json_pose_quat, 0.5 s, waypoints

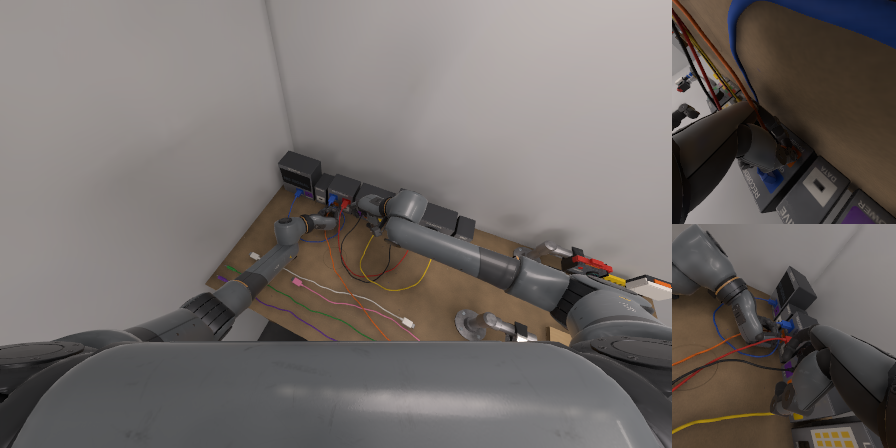R 519 -92 922, 3 6 -100, 82 57 6, 19, tips 17 22 108, 26 71 109, 6 44 75, -13 40 66. L 623 14 852, 94 -30 -15, 33 88 35, 0, tips 21 -37 124, 24 -53 120, 6 -47 119, -12 -33 67. Base. Head 0 58. Camera 116 1 1548, 53 0 -85, 0 -100 0
{"right": {"position": [0.519, -0.092, 0.922], "rotation": [0.001, 0.465, 0.885, 0.033], "gripper": 0.019, "thumb": [0.017, 0.022, 0.108], "index": [0.026, 0.071, 0.109], "middle": [0.006, 0.044, 0.075], "ring": [-0.013, 0.040, 0.066]}, "left": {"position": [0.623, 0.014, 0.852], "rotation": [0.652, 0.249, 0.716, 0.020], "gripper": 0.000, "thumb": [0.021, -0.037, 0.124], "index": [0.024, -0.053, 0.120], "middle": [0.006, -0.047, 0.119], "ring": [-0.012, -0.033, 0.067]}, "base": [0.000, 0.000, 0.000], "head": [-0.001, 1.014]}

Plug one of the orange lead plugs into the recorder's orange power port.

{"right": {"position": [0.521, -0.092, 0.921], "rotation": [0.000, 0.465, 0.885, 0.033], "thumb": [0.017, 0.021, 0.108]}, "left": {"position": [0.619, 0.017, 0.853], "rotation": [0.651, 0.250, 0.717, 0.021], "thumb": [0.018, -0.055, 0.118], "index": [0.023, -0.043, 0.114], "middle": [0.006, -0.054, 0.123], "ring": [-0.013, -0.033, 0.068]}, "base": [0.000, 0.000, -0.001]}
